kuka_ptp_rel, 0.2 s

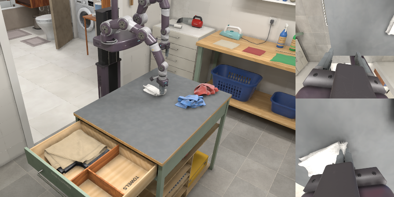R joints -12 68 29 53 4 30 -58, 521 -85 869, 0 4 -100, 92 -40 -1, 7. L joints 5 15 42 118 -1 5 -15, 316 213 1023, 1 0 -100, -18 -98 0, 69. Torso joints 881. Base. Camera 1504 -1593 1911, -51 68 -52, 79 62 4

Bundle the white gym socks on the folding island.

R: PTP_REL {A1 -0.03, A2 0.33, A3 -0.18, A4 -0.32, A5 -0.40, A6 0.15, A7 0.71}
R: GRIP(6.8)
